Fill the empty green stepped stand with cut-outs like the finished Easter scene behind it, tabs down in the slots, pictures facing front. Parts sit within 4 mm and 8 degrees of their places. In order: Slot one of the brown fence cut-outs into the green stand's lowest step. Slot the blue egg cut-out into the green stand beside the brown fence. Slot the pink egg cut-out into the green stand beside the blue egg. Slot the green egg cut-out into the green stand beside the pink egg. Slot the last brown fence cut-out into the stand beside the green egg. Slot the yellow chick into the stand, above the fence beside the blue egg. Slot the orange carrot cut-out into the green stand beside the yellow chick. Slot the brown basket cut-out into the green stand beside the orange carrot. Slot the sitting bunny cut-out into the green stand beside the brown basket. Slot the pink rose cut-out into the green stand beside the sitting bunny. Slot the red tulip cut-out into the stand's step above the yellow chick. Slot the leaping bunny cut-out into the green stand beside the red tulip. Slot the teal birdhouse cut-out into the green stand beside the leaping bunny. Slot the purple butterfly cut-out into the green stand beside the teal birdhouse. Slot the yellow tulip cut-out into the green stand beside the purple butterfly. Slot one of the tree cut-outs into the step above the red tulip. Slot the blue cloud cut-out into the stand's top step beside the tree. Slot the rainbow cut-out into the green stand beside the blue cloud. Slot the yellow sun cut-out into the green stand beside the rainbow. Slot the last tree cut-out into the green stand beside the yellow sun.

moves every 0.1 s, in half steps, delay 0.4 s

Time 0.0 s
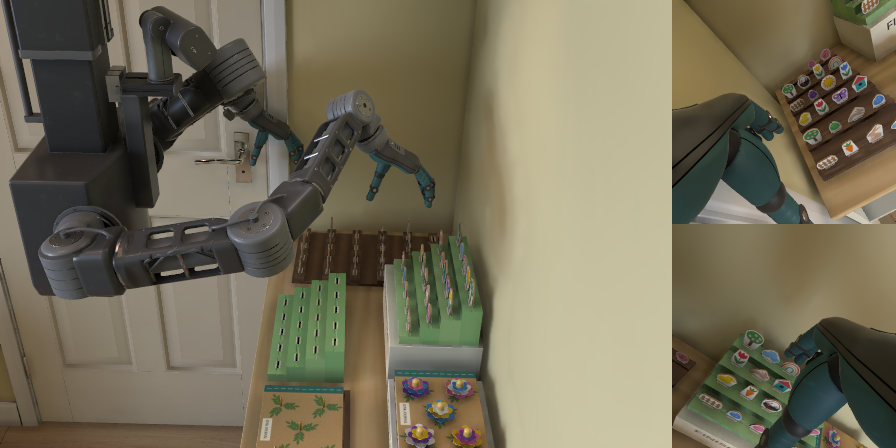C532 R537701605500600499600500499096t515488623i521606624m504606625r487607622e474678525 L466730697500600499400500501096t515512623i521394624m504394625r487393622e453641625

hold
Le488484506
Le470460518
Le454444529
Le448440534
L499498502e446442537
Le442446539
Le441450541
Le438456544
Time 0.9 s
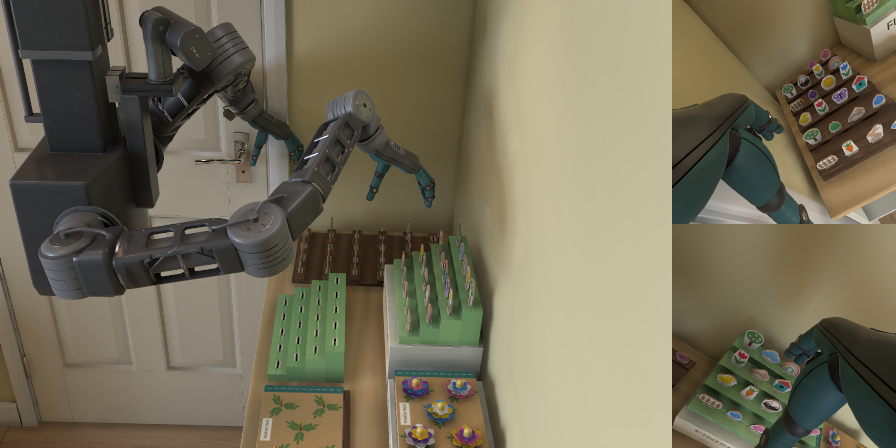C532 R537701605500600499600500499096t515488623i521606624m504606625r487607622e473678525 L466731697500600499400500501096t515512623i521394624m504394625r487393622e448634628

Le447464538
hold
hold
hold
hold
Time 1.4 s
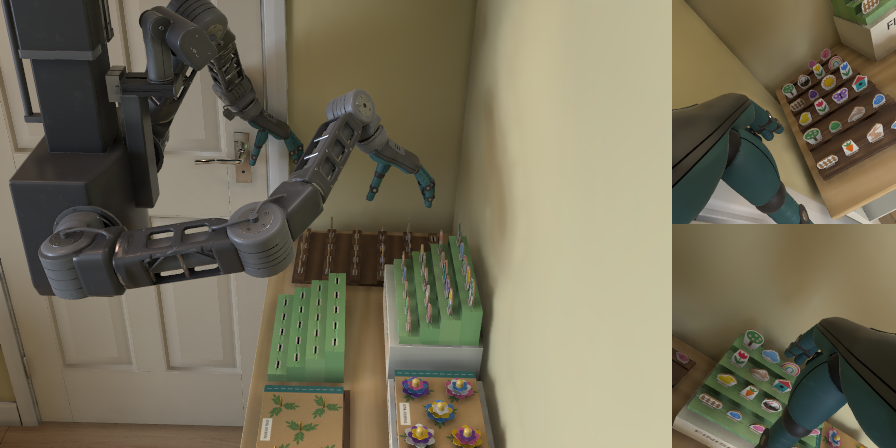C532 R537701605500600500600500499096t515488623i521606624m504606625r487607622e474678525 L466730697500600499400500502096t515512623i521394624m504394625r487393622e433621638

hold
B499500496
B497500489
B494500479
B490500469
B487500460
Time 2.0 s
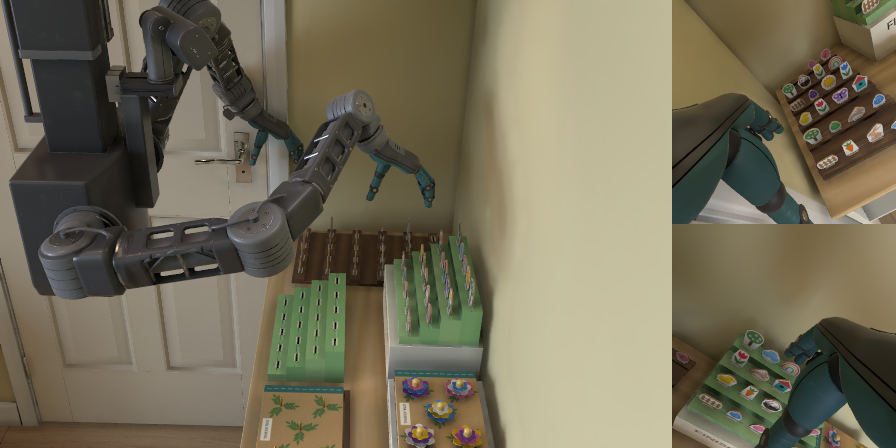C532 R537701605500600499600500499096t515488623i521606624m504606625r487607622e474678525 L466730697500600499400500502096t515512623i521394624m504394625r487393622e430619641

B484499451
B482498443
B480498436
B477497430
B475495425
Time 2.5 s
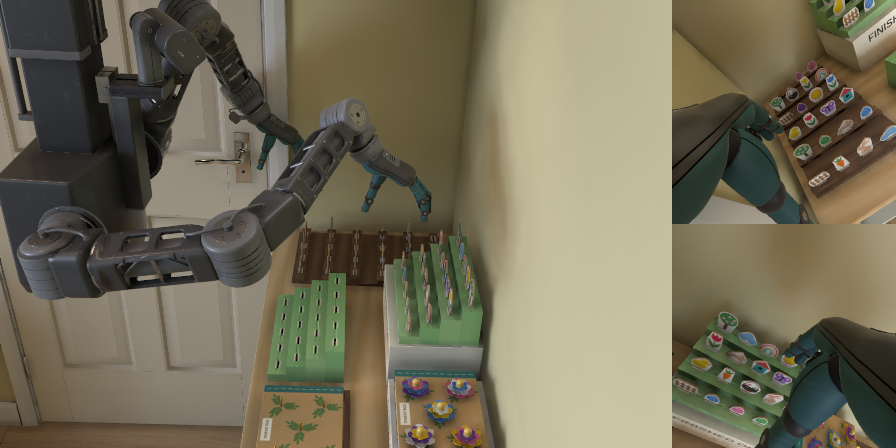C532 R533701590500600499599500489096t515488623i521606624m504606625r487607622e464678518 L472730689500600499401500512096t515512623i521394624m504394625r487393622e430619637

B474493420
B474491417
B473489415
B473488414
B474486414
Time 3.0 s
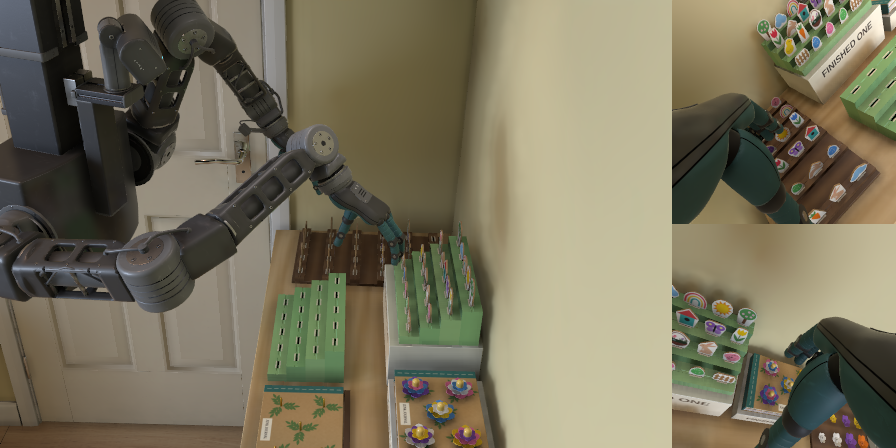C532 R517701553500600499594500465096t515488623i521606624m504606625r487607622e434678501 L481730664499600499407500536096t515512623i521394624m504394625r487393622e429619624

B476485416
B478484419
B480484423
B482484427
B485485433
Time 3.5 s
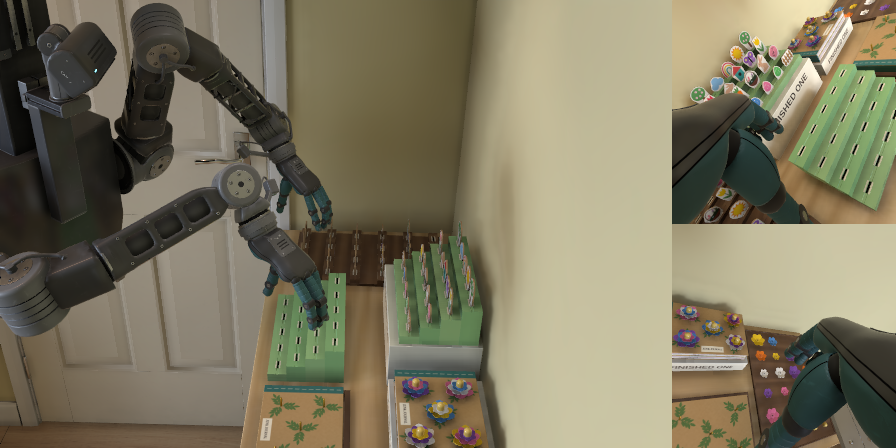C532 R484701510500600500579500439096t515488623i521606624m504606625r487607622e390678486 L483730626499600500422500562096t515512623i521394624m504394625r487393622e422619605

B488486440
B490487448
B492489456
B494491465
B496494475
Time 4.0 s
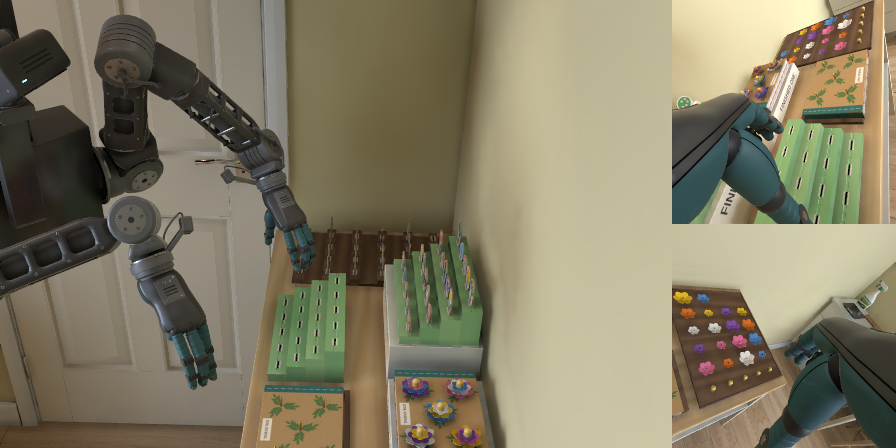C532 R446701478500600499560500420096t515488623i521606624m504606625r487607622e347678480 L476731591499600500441500581096t515512623i521394624m504394625r487393622e410619587

B498496485
hold
hold
hold
hold
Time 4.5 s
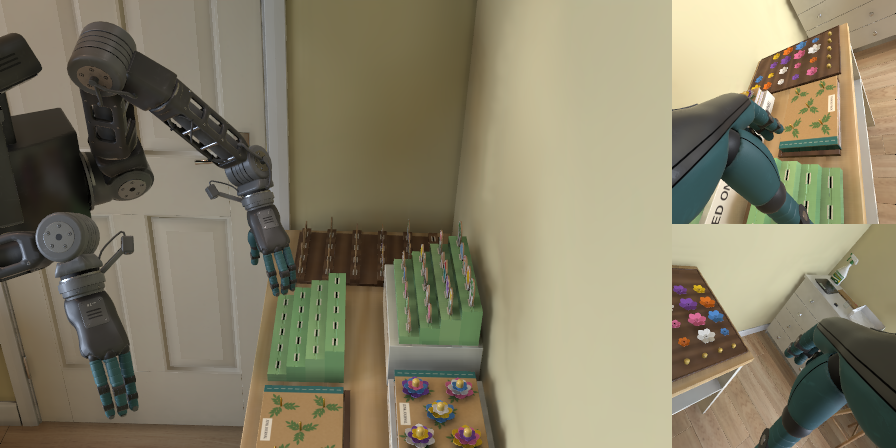C532 R424701466500600499549500413096t515488623i521606624m504606625r487607622e325678481 L469730573499600500452500588096t515512623i521394624m504394625r487393622e403619577

hold
R500498500
R500492500e500492500 L500492500e500492500
R500478500e500478500 L500478500e500478500
R500462500e500462500 L500460500e498464501
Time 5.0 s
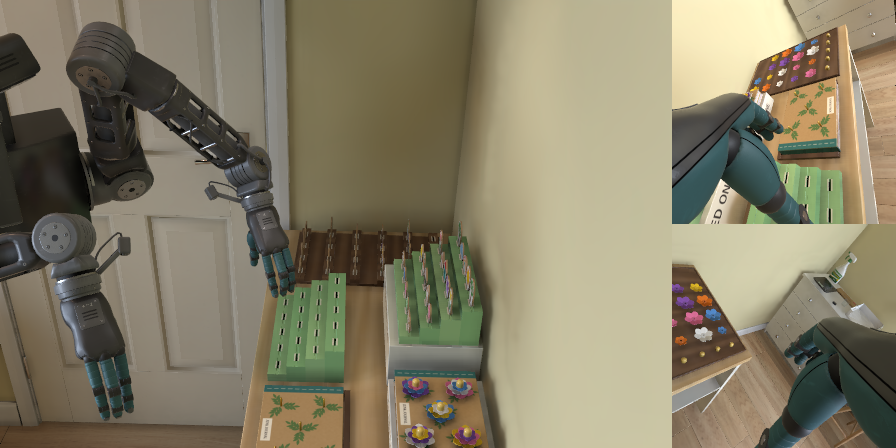C532 R424701465500600499549500413096t515488623i521606624m504606625r487607622e323678481 L469730573499600500452500588096t515512623i521394624m504394625r487393622e402619576

R500450500e501454502 L500450500e494456501
R500448500e501452502 L500446500e491454500
R500450500e501452502 L500450500e495456498
R500454500e500454500 L500454500e500456500
R500456500e500456500 L500456500e500456500
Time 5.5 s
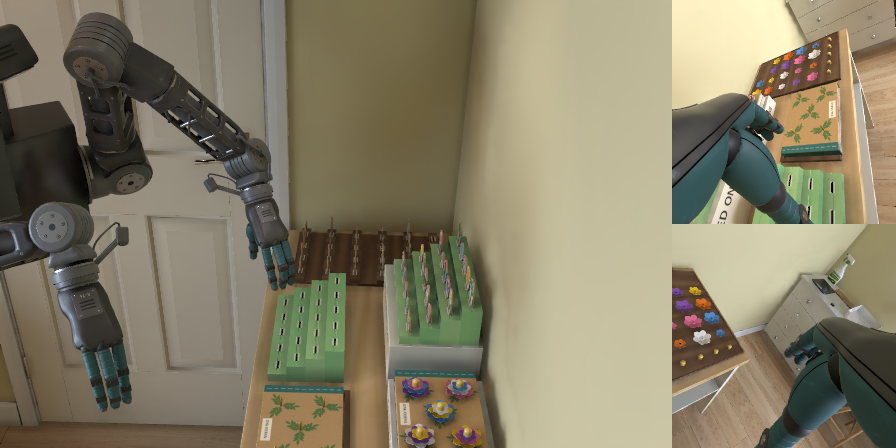C532 R424695465500600499549500413096t515488623i521606624m504606625r487607622e323673481 L469725573499600499452500588096t515512623i521394624m504394625r487393622e402615576

R500458500e500458500 L500458500e500456500
R500458500e500458500 L500458500e500458500
R500458500e500458500 L500460500e502458499
R500460500e500458500 L500460500e503458501
R500462500e500460500 L500462500e504458500
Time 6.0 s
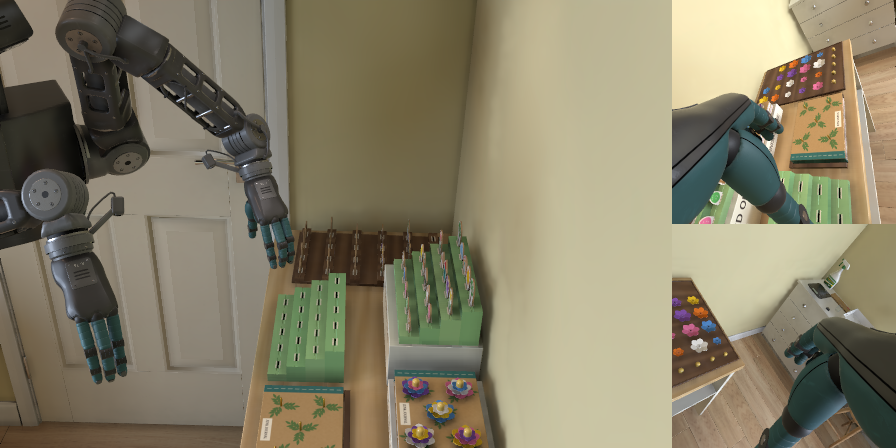C532 R424683465500600499549500413096t515488623i521606624m504606625r487607622e323661481 L469712573499600500452500588096t515512623i521394624m504394625r487393622e400603576

R500470500e499464498 L500470500e511458500
R500484500e499478498 L500484500e513472499
hold
hold
hold
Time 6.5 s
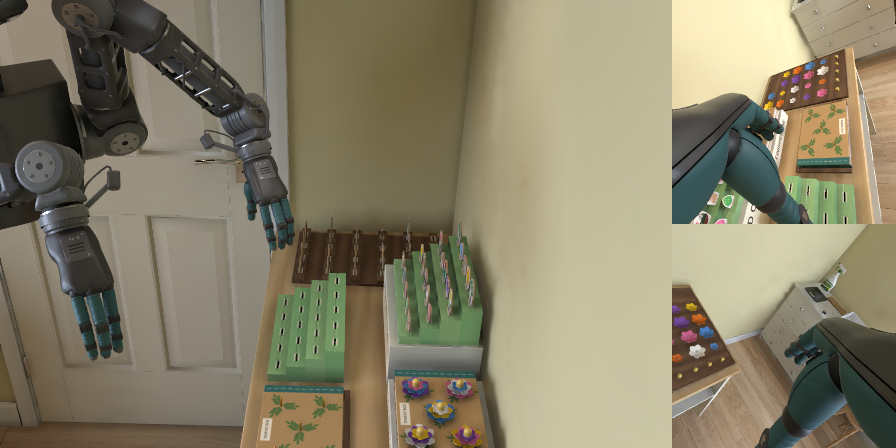C532 R424672465500600499549500413096t515488623i521606624m504606625r487607622e323650481 L469702573499600499452500588096t515512623i521394624m504394625r487393622e401592576

hold
hold
E512497
E538489
E573480
